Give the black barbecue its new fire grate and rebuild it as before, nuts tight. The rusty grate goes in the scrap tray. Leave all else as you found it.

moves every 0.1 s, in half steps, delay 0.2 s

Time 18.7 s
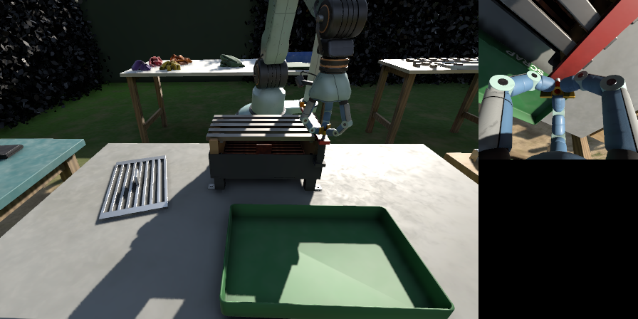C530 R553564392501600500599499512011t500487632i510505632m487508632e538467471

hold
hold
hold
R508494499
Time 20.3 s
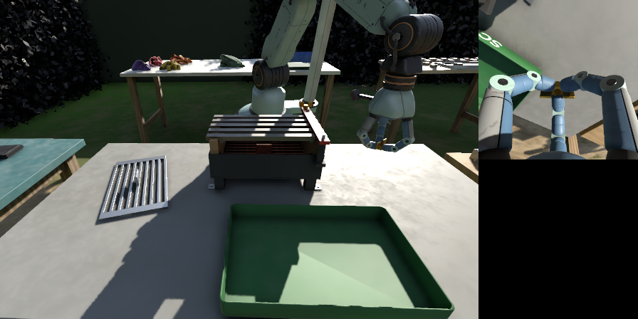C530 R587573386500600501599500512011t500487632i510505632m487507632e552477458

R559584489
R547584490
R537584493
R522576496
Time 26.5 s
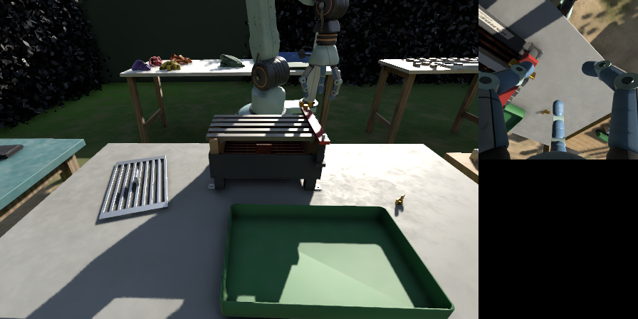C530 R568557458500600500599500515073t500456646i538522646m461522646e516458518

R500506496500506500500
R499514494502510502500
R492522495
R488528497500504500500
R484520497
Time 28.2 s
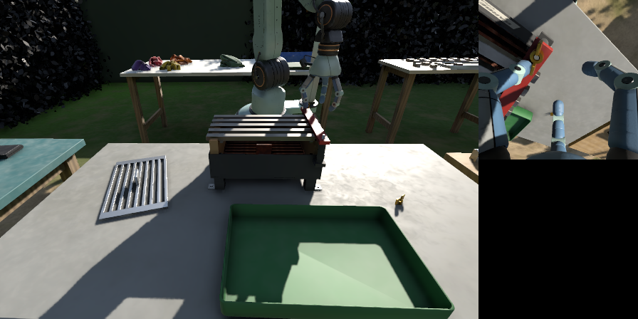C530 R567563448499600501600500509075t500453647i538522646m461522646e525457510

R505500535t500506499
R491498533
R477500528
R470500517
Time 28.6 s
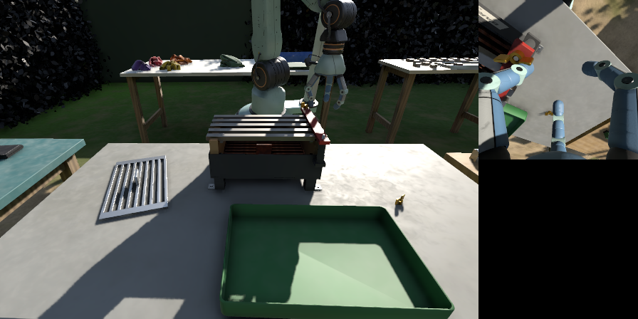C530 R571563453500600501600500510072t500457647i538522646m461522646e522457511

R467500505t500498501
R469500491t500496501
R474500479t500494501
R485500470t500493501
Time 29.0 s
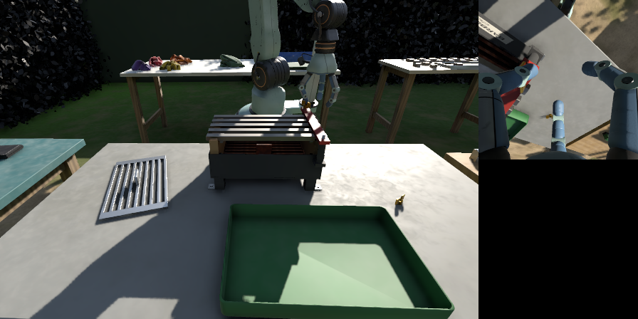C530 R566562456500600501600500509069t500462645i538522646m461522646e519458517

R497500466t500494501
R511500467t500495501
R521500474
R529500487
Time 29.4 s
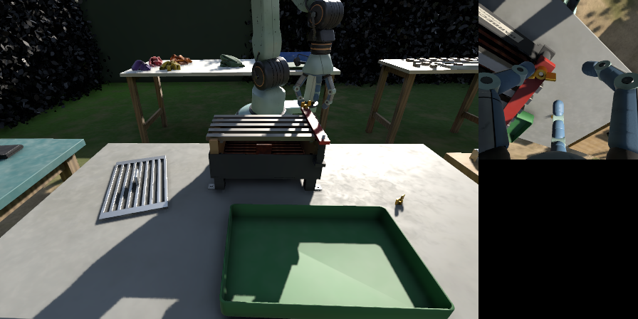C530 R562562452500600501600500509072t500457646i538522646m461522646e523457515

R532500499t500502499
R531500511t500504499
R526500521t500506499
R513500529t500507499
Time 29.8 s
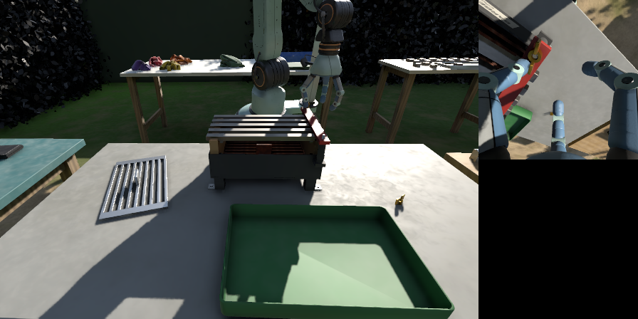C530 R567562448499600501600500509076t500451647i538522646m461522646e525457510

R501500536t500508499
R487500535t500506500
R475500528
R469500513
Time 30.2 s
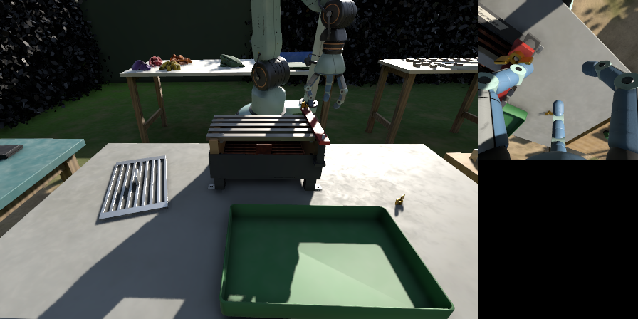C530 R571562453500600501600500510072t500457646i538522646m461522646e522457511

R468500501t500497501
R471500487t500495501
R476500478t500494501
R487500471t500493501
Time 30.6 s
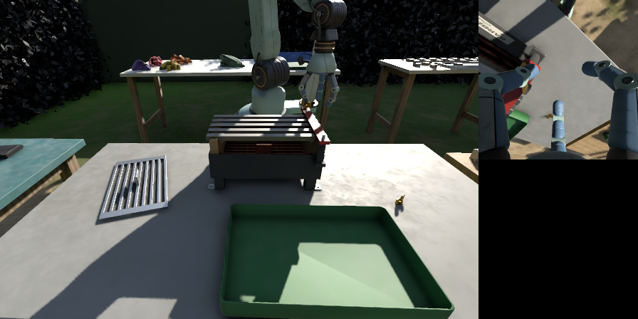C530 R565562456500600501600500509069t500462646i538522646m461522646e519458517

R499500466t500494500
R513500467t500495500
R524500476
R531500489
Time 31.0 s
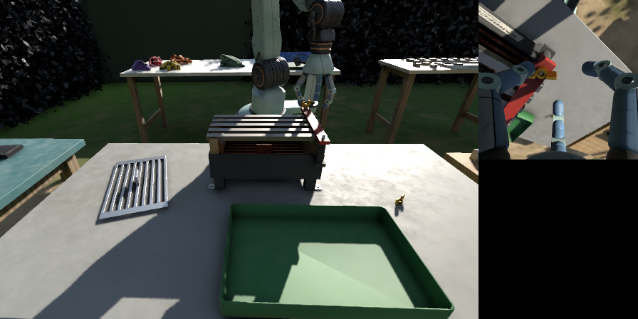C530 R562562452500600501600500509072t500457647i538522646m461522646e523457515

R532500501t500502500
R529500513t500504499
R522500524t500506499
R511500531t500507499
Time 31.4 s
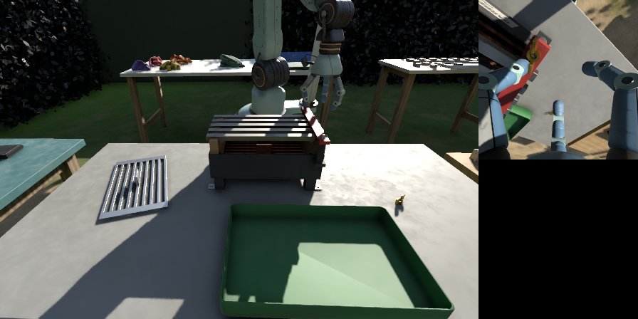C530 R567562448499600501600500509076t500451647i538522646m461522646e524457510

R498500538t500507500
R485500533t500505500
R473500526
R469500511t500499500
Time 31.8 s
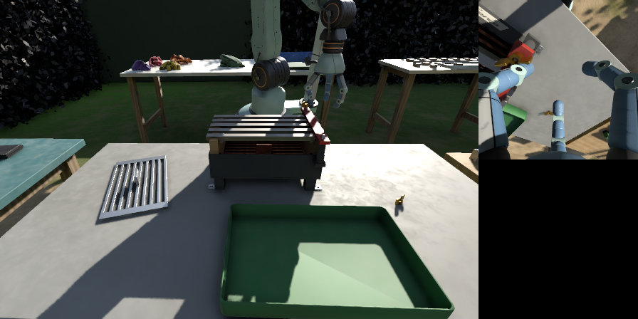C530 R571562453500600501600500510072t500457646i538522646m461522646e521457512

R468500499t500497501
R471500485t500495501
R478500474t500494501
R491500467t500494501
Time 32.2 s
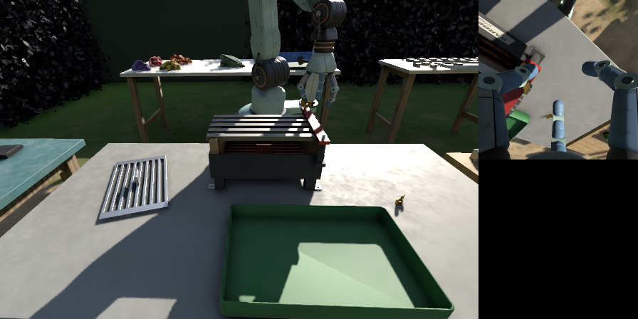C530 R565562456500600501600500509069t500461646i538522646m461522646e519458517

R503500466t500494500
R515500471t500496500
R524500478
R531500491t500501500
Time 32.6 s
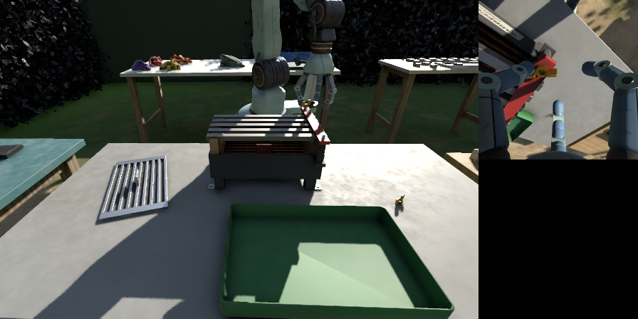C530 R562562451500600501600500509073t500456647i538522646m461522646e523457515

R534500503t500503500
R529500517t500505500
R520500526t500506500
R507500533t500507499
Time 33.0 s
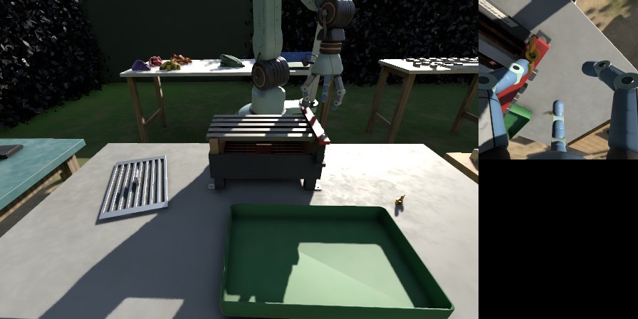C530 R568562448499600501600500509076t500451647i538522646m461522646e524457510

R494500538t500506499
R483500531
R474500522
R467500509t500498501
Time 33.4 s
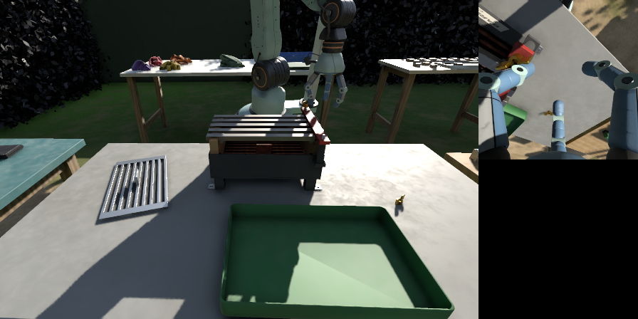C530 R571562454500600501600500510071t500458646i538522646m461522646e521457512

R466500497
R472500481t500495501
R480500474t500494501
R490500481
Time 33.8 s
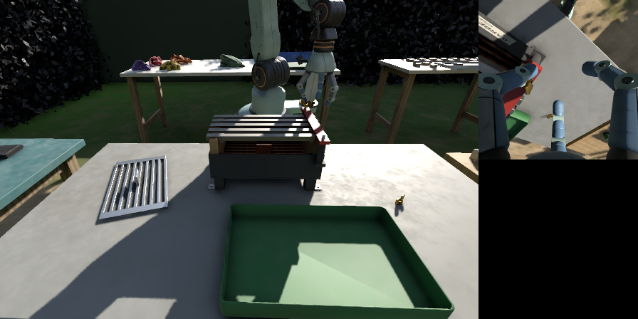C530 R565561456500600501600500509069t500461646i538522646m461522646e519458518

hold
hold
Rt500501499
Rt500505494i495497493m506497493
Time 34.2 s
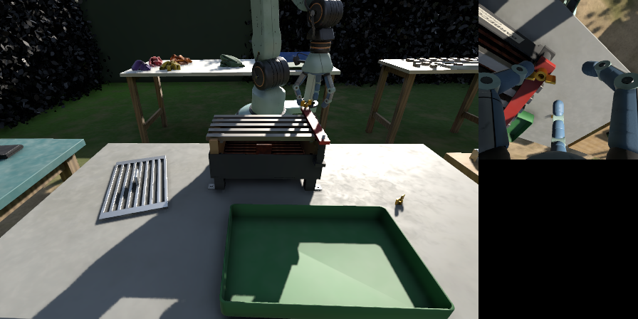C530 R562561453500600501600500509073t500456647i538522646m461522646e521457517

R498500500t500510491i489494486m511494486
R496500500t500512487m510494487
R494498497t500512490i491495492m509494492
R490498497t500508495i497498498m503498498
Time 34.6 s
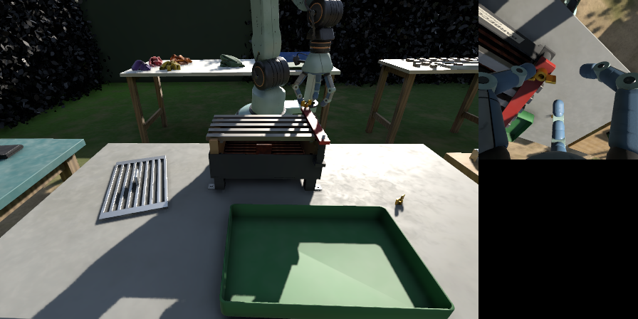C530 R561561453500600501600500509060t500461642i532518640m468519640e521457518

R488498497500498500500i495497500m505497500
R488496499t500502500i496498500m504498500
R486496497t500497502i498499499m502499499
R486498497t500499499i493496497m507496497
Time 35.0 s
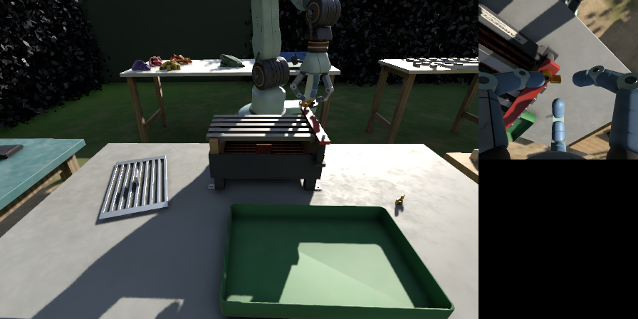C530 R560561452500600501600500509041t500472633i525514633m475514633e522457519

R488498497500498500500t500503499i499499500m501499500
R490498499
R492498499
R494498499
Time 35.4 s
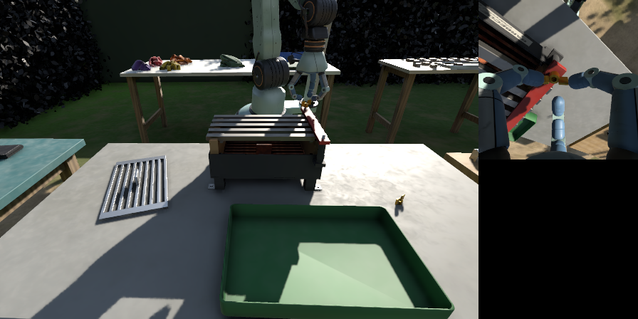C530 R557560452500600501599500510034t500471633i520512631m480512631e522457520

hold
hold
hold
R500506500500506500500
